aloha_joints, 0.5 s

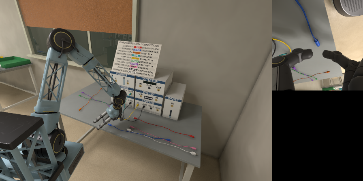R joints -7 27 -50 132 57 54 136, 486 -179 59, 18 34 -92, -76 65 9, 24, tips 0 -25 157, 30 124 157, 0 23 160, -30 125 157. Torso joints 395. Base. Camera -340 -492 774, 88 13 -45, 16 -99 4
[-0.130, 0.471, -0.880, 2.300, 0.994, 0.937, 2.377, 0.16, 0.000, -0.025, 0.157, 0.030, 0.124, 0.157, 0.000, 0.023, 0.160, -0.030, 0.125, 0.157, 0.395, 0.000, 0.000, 0.000]

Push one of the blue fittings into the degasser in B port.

[-0.131, 0.476, -0.878, 2.307, 1.032, 0.916, 2.402, 0.16, 0.000, -0.024, 0.157, 0.030, 0.124, 0.157, 0.000, 0.023, 0.160, -0.030, 0.125, 0.157, 0.395, 0.000, 0.000, 0.000]
